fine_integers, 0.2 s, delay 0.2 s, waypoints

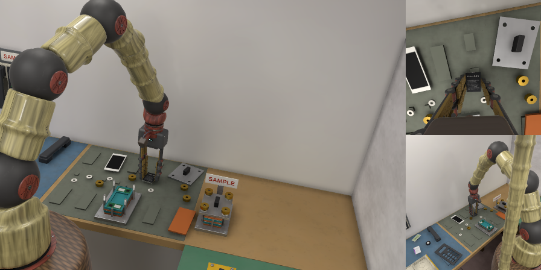R 626 55 28, 0 0 -100, 25 -97 0, 39. Base. Camera -430 -691 883, 78 41 -47, 52 -85 12
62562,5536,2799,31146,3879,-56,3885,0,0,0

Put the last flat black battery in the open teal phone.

62387,5492,3412,31155,3881,-32,3667,40,11,0
